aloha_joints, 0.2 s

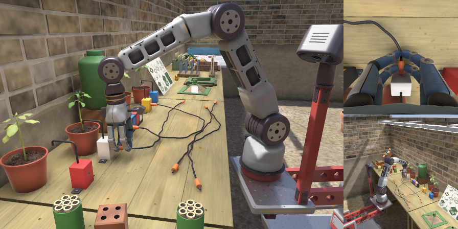R joints -14 24 93 2 68 -68, 843 142 45, -8 1 -100, 15 99 0, 0, tips 18 -7 147, 18 9 148, -18 13 146, -18 -11 145. Torso joints 196. Base. Camera 686 881 409, 0 -95 -33, -100 1 -1
[-0.249, 0.416, 1.621, 0.035, 1.181, -1.185, 0.00, 0.018, -0.007, 0.147, 0.018, 0.009, 0.148, -0.018, 0.013, 0.146, -0.018, -0.011, 0.145, 0.196, 0.000, 0.000, 0.000]

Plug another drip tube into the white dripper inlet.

[-0.244, 0.431, 1.598, 0.035, 1.189, -1.190, 0.00, 0.018, 0.024, 0.127, 0.018, -0.034, 0.115, -0.018, -0.027, 0.119, -0.018, 0.027, 0.120, 0.196, 0.000, 0.000, 0.000]
